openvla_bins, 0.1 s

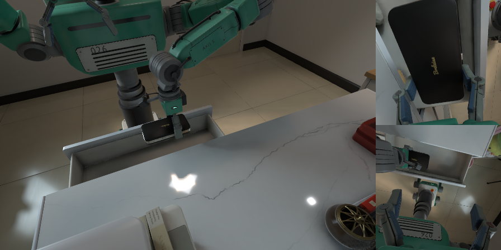R -237 -196 440, 5 73 69, -93 28 -23, 116. L -47 6 660, 5 73 68, -36 -63 69, 81. Base. Camera 1220, -5 -73 -68

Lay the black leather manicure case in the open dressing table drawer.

128 128 128 128 128 128 255 129 138 138 128 128 128 131 128 128 128
